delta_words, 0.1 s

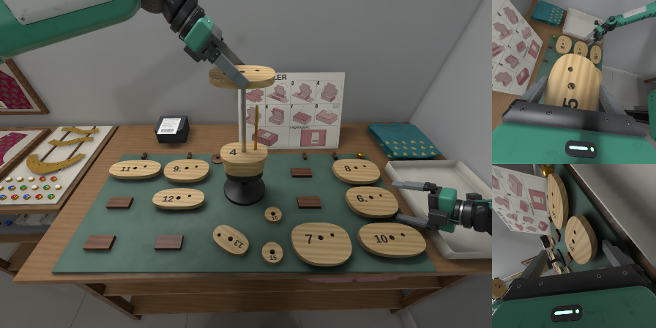R 451 526 383, -61 49 62, 35 87 -35, 110. L -12 183 472, 70 71 -2, 6 -9 -99, 101. Base. Head 0 44. Camera 1398, 0 70 72, 100 0 0

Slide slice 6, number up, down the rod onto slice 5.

R left 7 down 1 away 6 tipaway 0 open 1 L right 2 down 17 away 4 tipaway 0 close 10 B500500500 E501500
